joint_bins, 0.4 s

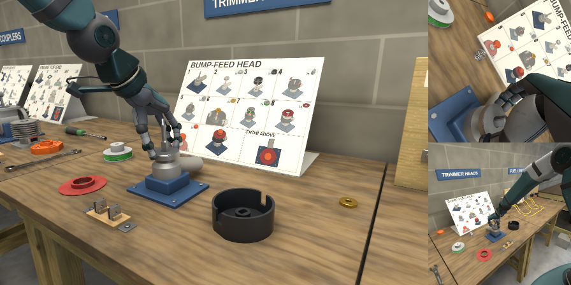R joints -16 22 114 7 -23, 586 151 93, 10 -21 -97, 83 56 -3, 51, tips 15 14 125, 21 79 125, 4 81 125. Torso joints 609. Base. Camera 394 -363 263, 50 82 -29, 85 -53 -2

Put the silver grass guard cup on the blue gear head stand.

128 128 128 128 128 137 127 110 131 128 140 129 128 136 129 128 128 128 128
